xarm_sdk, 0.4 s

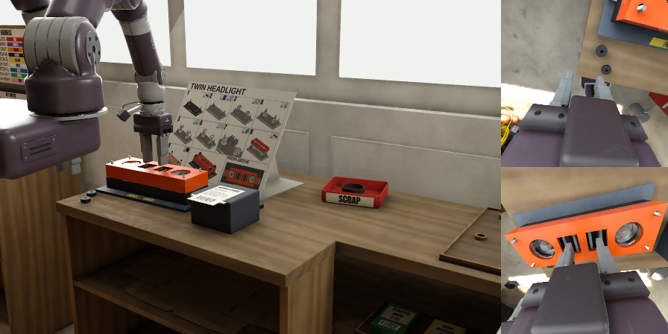R 509 -59 100, 1 0 -100, -17 -98 0, 43. L 397 138 85, 1 0 -100, -17 -99 0, 43. Base. Camera -675 -857 470, 88 39 -27, 40 -92 -1
right.set_servo_cartesian([508.6, -58.7, 100.2, -180.0, -0.4, -10.1])
right.set_gripper_position(392)
left.set_servo_cartesian([397.1, 138.3, 85.4, 180.0, -0.4, -9.6])
left.set_gripper_position(389)
base.move(0.0, 0.0, 0.0)

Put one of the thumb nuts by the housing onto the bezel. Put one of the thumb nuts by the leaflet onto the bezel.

right.set_servo_cartesian([510.0, -134.9, 126.2, -180.0, -0.3, -10.1])
left.set_servo_cartesian([433.2, 102.7, 56.4, 179.7, -0.4, -10.4])
